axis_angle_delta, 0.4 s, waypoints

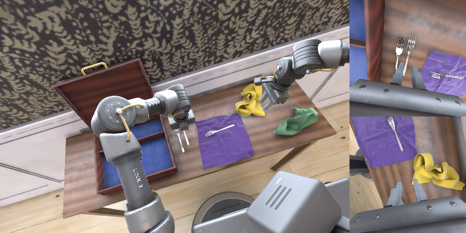R 495 -249 137, 0 21 -98, 100 -9 -2, 30. L 528 115 68, 0 -1 -100, -1 -100 1, 21. Base. Camera 128 145 883, 51 -1 -86, -26 -95 -15

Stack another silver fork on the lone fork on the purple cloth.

right position: 0.0 0.0 0.0
left position: 0.6 0.2 -5.4; rotation: 0.14 -0.61 0.78 0.1
